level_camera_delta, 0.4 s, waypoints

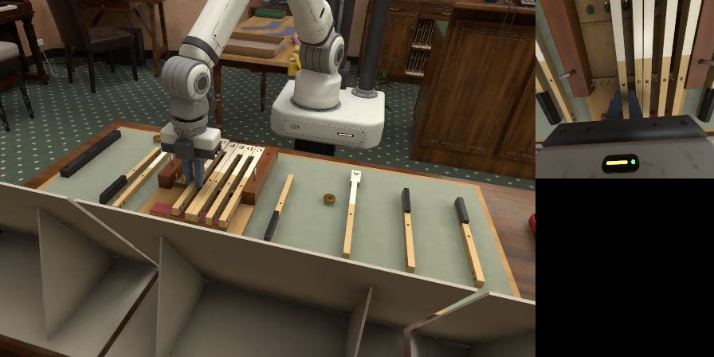R -137 461 680, 0 100 1, 97 0 -24, 11. Base. Camera 529, 2 55 83, 100 -4 0

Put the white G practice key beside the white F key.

R500508500500501501489 B501500500
